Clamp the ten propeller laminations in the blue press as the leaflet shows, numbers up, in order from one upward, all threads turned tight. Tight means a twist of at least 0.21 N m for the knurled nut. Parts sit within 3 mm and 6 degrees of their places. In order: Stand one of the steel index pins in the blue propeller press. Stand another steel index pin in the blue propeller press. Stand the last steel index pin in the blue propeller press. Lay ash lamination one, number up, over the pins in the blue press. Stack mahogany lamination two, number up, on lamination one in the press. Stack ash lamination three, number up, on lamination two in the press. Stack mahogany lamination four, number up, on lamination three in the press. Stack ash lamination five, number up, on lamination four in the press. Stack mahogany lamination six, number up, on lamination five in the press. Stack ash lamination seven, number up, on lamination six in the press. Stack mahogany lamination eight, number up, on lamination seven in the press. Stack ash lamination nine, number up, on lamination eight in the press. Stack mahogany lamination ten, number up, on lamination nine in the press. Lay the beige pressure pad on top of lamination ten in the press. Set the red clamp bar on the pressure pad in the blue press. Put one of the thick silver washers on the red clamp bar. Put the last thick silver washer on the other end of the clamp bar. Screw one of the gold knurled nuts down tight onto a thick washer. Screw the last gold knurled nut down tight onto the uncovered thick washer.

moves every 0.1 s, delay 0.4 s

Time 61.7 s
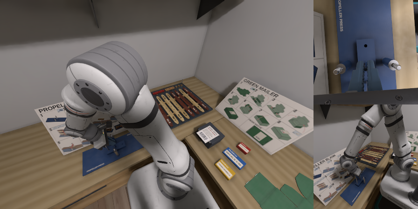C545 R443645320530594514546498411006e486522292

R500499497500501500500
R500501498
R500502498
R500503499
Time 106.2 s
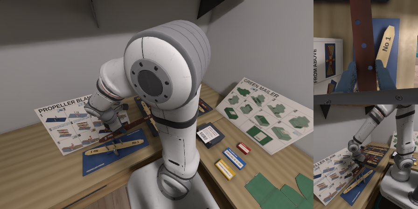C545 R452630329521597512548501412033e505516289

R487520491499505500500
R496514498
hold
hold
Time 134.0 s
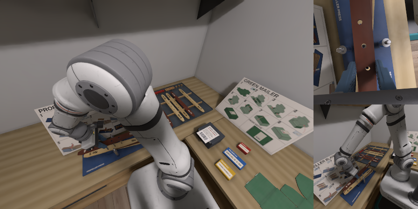C545 R434637316526596511538500407033e488521289

R500500500499500502500
R499500500498501504500
hold
R500499500500500502500
hold
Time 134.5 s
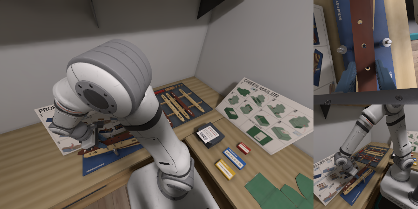C545 R434637316525596511538500407033e489521290

hold
hold
R500501500
R500503500
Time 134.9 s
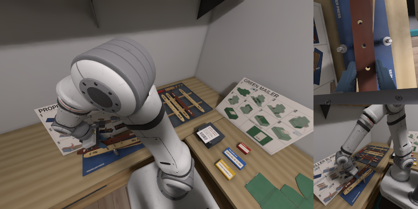C545 R434637316522597510537501407033e490521290

R500505500
R500506500
R501506500
R500506500
R500506500
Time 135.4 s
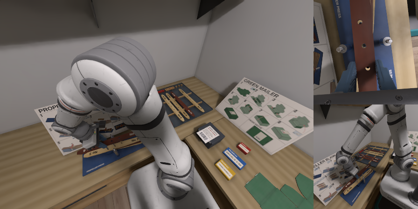C545 R434638316522597510537501407033e489521290

R500506500
R500505500
R500505500
R500506500
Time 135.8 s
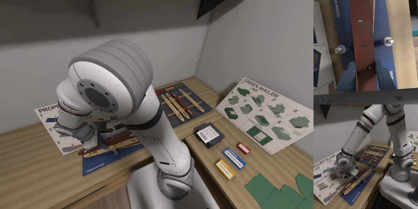C545 R434640316522597510537501407033e488521290

R500506500
R500506500
R500505500
R501506500
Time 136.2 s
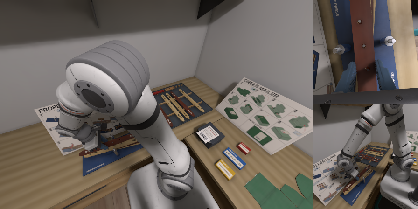C545 R434642316522597510537501407033e486522291

R500506500
R500506500
R500505500
R500505500
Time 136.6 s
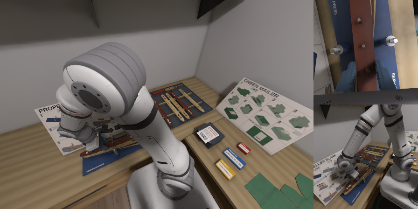C545 R434645316522597510537501407033e485523291

R500505500
R500506500
R500506500
R500506500
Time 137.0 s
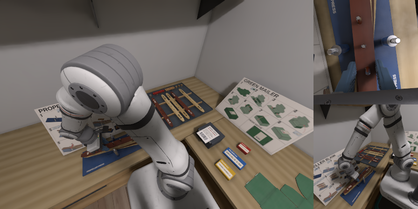C545 R434647316522597510537501407033e483524292

R500505500
R500505500
R500505500
R500506500
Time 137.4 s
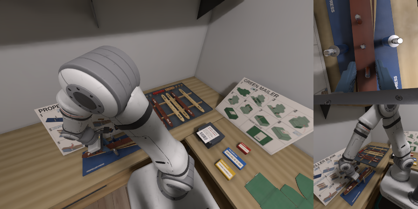C545 R434650316522597510537501407033e482524292

R500506500
R500504500
R500502500
R500500500
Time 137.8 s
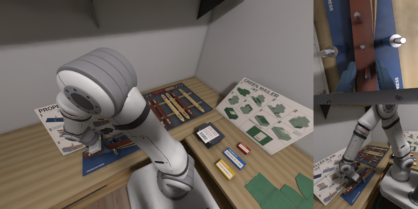C545 R434652316522597510537501407033e480525292

hold
hold
hold
hold
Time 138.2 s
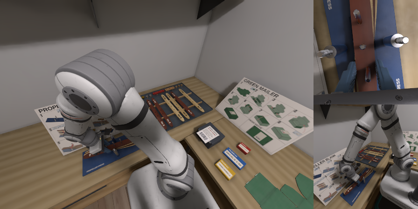C545 R434653316522597510537501407033e479526293

hold
R500499500
R500499500500500500510
R500499500500500500507
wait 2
R500498500
R500491500
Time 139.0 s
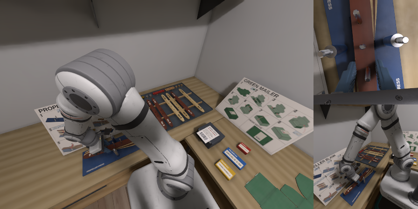C545 R434653316522597510537501407036e480525293

R500481500
R500467500
R502458501
R509460507500496500500
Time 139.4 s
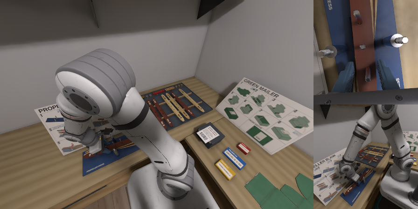C545 R434652316522597510537501407040e481525292

R519470515500492499500
R532483527500486499500
R543493536500481500500
R550501541500478500500
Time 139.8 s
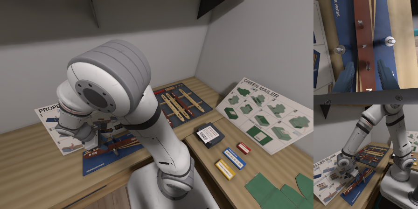C545 R436636318521597511541501409040e491520290

R552505542500477500500
R552506543500476499500
R552504543500476499500
R552503543500476500500
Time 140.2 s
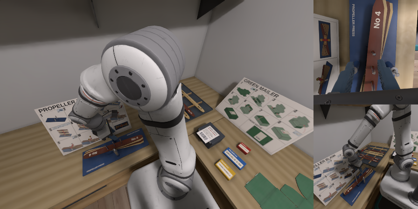C545 R453633332518597515563501422040e504516289

R552503542500477500500
R552504542501477500500
R552504542501476499500
R552505542501476499500
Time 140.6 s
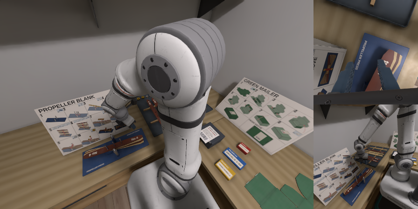C545 R472635347513597519582500443040e514515289

R552506541501476500500
R553507541501477500500
R553506541501476500500
R553505541500476499500
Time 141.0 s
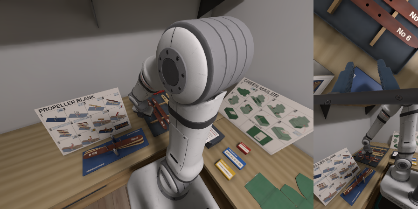C545 R493636363506597523596500473040e519514290

R554504540500476499500
R554505540501476500500
R552507539501477500500
R546514534501480500500
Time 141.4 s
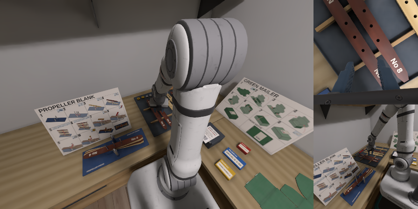C545 R514639379498597523600501506040e522516300

R536521527501484499500
R522524517501490499500
R510522508
R502514502
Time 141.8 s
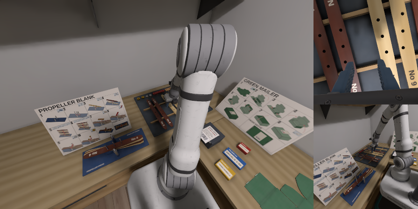C545 R534642393491597522593501536040e530520314

hold
R500501500500500500500
hold
hold
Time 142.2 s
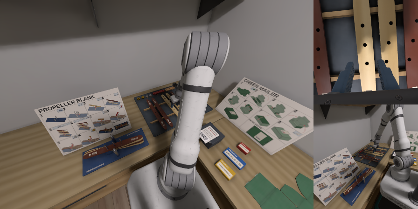C545 R540650398490597522590500544040e534524323

R500504500
R499509499
R499513499499500500500
R500514500
R500513500
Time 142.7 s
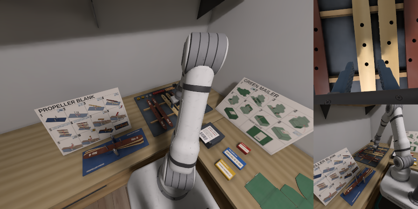C545 R540650398490597522590500544040e534525324

R500511500
R500507500
R500504500
hold
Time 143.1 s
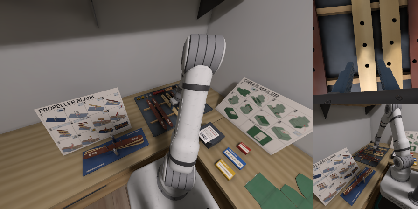C545 R540656397489597521590500544040e534527328

hold
R500500500500500500460
hold
hold
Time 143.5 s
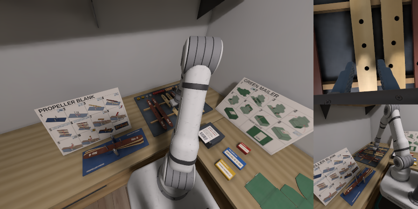C545 R540658397490597521590500544040e535528329

hold
hold
hold
R500491499
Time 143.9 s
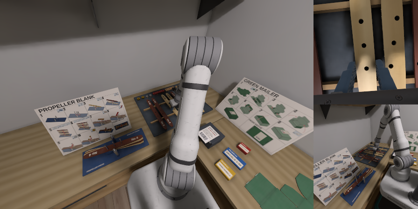C545 R540658398490597521590500544033e535528329

R498481498
R491472493501504500500
R480470486500508500500
R465474476500515500500
R454480468500520500500
R448487463501522500500
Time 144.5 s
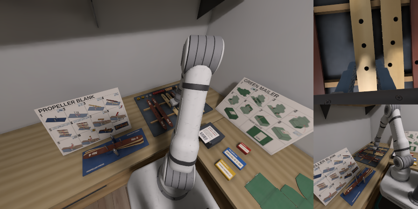C545 R539654397490597521590500544033e533525324

R446490462500523501500
R446491461500524501500
R447490462500524501500
R447489461500523500500
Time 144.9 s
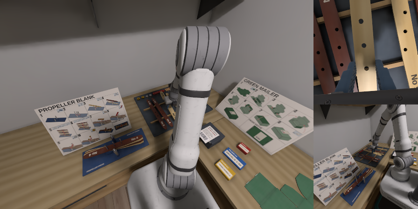C545 R525644387495597524597499523033e525518308

R447489460500523500500
R447490460500523501500
R448491459500523501500
R449491458500523501500
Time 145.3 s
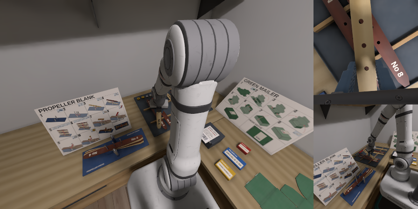C545 R503640372503597525600500491033e519515295

R448492458500523500500
R448492457500523500500
R448492456499523500500
R448491456499523501500
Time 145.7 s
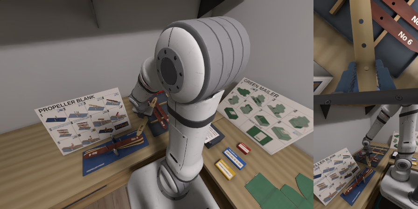C545 R482636356510596524592500461033e517514289

R448490456500523500500
R449491456500523500500
R450494457499522500500
R456502463499519500500
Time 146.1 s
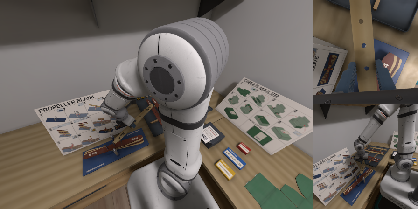C545 R462633339518596521576500435033e510515288

R465511471499516500500
R479519482499510500500
R491520492
R498514498
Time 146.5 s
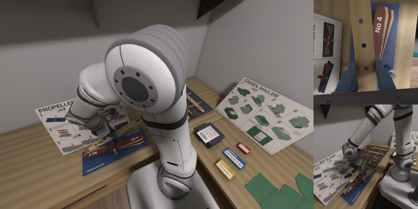C545 R442629322523596515553501415033e497518288

hold
hold
hold
R500500500499500502500
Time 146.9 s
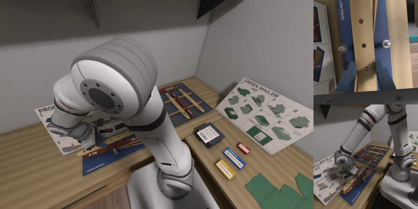C545 R435637315525596512543500410033e489521289

R499500500498500504500
hold
hold
hold
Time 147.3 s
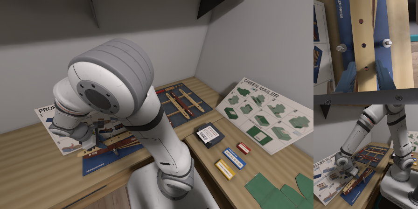C545 R435637315524596511543500410033e489521289

hold
hold
R500501500
R500503500
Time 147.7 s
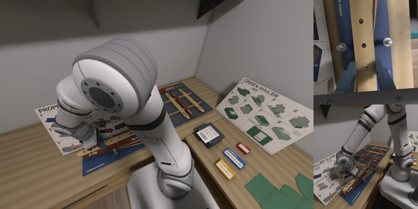C545 R434637315521597510543500409033e491520289

R501505500
R500506500
R500506500
R500506500
R500505500
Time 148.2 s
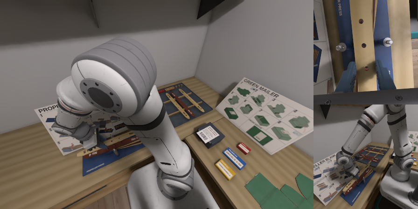C545 R434638315521597510543500409033e490521289

R500505500500501500500
R500506500
R500506500
R500506500
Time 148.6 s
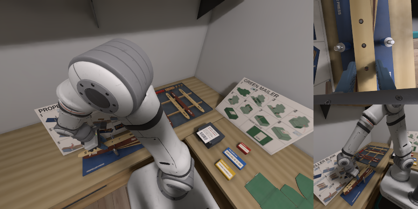C545 R434640315521597510543500409033e488521290

R500506500
R500506500
R500505500
R500505500
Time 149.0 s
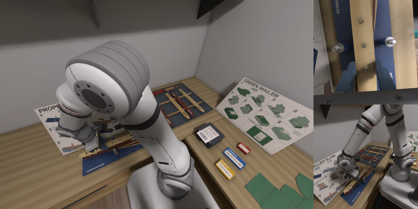C545 R434643315521597510542500409033e487522290

R500506500
R500506500
R500506500
R500505500
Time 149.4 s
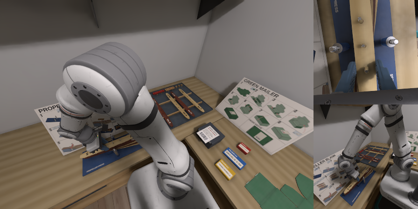C545 R434645315521597510542500409033e485523291

R500506500
R500506500
R500506500
R500506500
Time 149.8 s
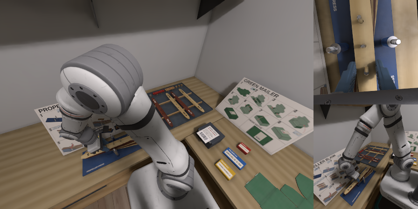C545 R434648315521597510542500409033e483523291

R500506500
R500505500
R500505500
R500504499
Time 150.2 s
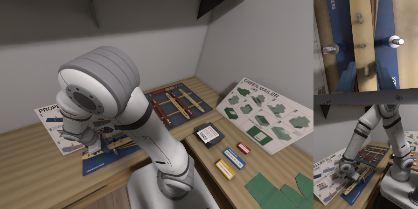C545 R434651315521597510542500409033e482524292

hold
R500500500
hold
hold
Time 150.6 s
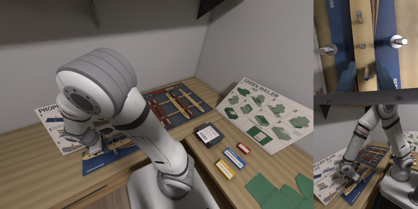C545 R434652316521597510542500409033e480525292

hold
hold
hold
R500499499
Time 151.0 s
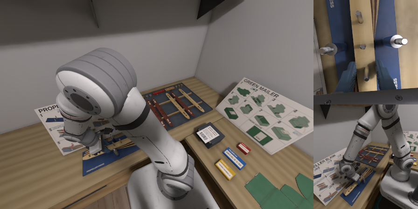C545 R434652316521597510542500409033e481525292

R500499499500500500510
R500499500500500500507
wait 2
R500498500
R500490500
R501480500
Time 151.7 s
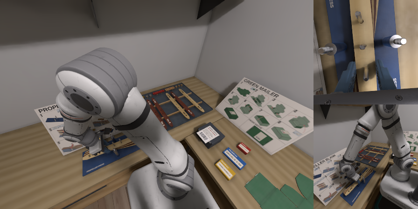C545 R434652315521597510542500409042e481525292

R501466500500499500500
R503458502500498500500
R510462509500493500500
R520474518500488500500
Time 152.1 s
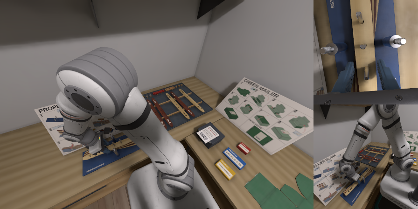C545 R434649315521597510542500409040e484523291

R530489529499481500500
R538499536499476501500
R543505540499473501500
R544506540500472501500
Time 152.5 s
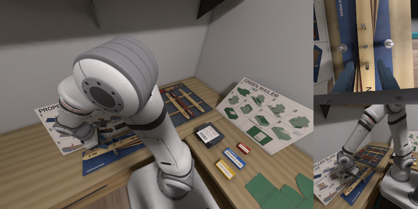C545 R437635318520597511548500412040e495519289

R543505540500472500500
R543504540500472500500
R544504541499472500500
R544506541499472500500
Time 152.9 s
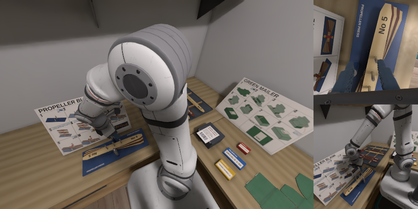C545 R452634332514598515573500432040e507516289

R544507541500472500500
R543507540500472500500
R544507540500472500500
R544507540499472500500
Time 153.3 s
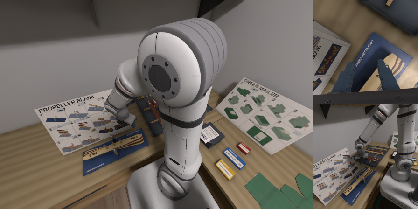C545 R469636348507598518594500465040e515515290

R544506540499472500500
R542507539499473499500
R537513535500477499500
R530521528500481499500
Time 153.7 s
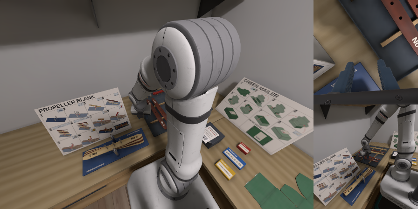C545 R487639364499598519600500503040e518515295

R518525517500488500500
R508523508
R502515501
R500506500
